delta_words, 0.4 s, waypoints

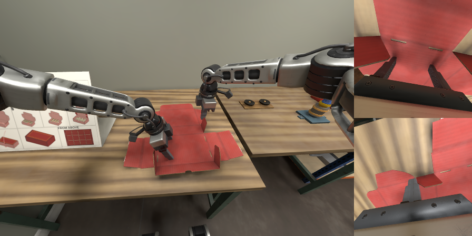R 127 380 433, -1 100 0, 7 0 -100, 0. L -30 412 283, 34 94 3, -8 0 100, 84. Base. Head -6 42. Camera 428, 0 67 74, 100 0 0

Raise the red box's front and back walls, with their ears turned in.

R left 3 near 3 ccw 2 L down 8 near 1 cw 1 open 1 E500500
